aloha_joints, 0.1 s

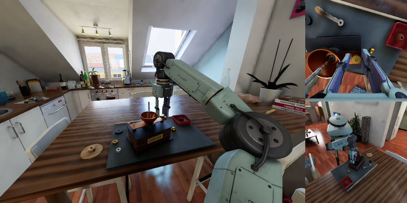R joints 36 122 -67 75 -63 115 11, 711 81 131, 3 2 -100, 66 -76 1, 32. Torso joints 600. Base. Head 13 19. Camera 247 21 352, 92 21 -32, 22 -97 0
[0.632, 2.121, -1.174, 1.308, -1.095, 2.010, 0.188, 0.26, 0.600, 0.000, 0.000, 0.000, 0.226, 0.331]

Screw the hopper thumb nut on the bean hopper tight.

[0.638, 2.115, -1.165, 1.316, -1.091, 2.017, -0.319, 0.26, 0.600, 0.000, 0.000, 0.000, 0.225, 0.331]
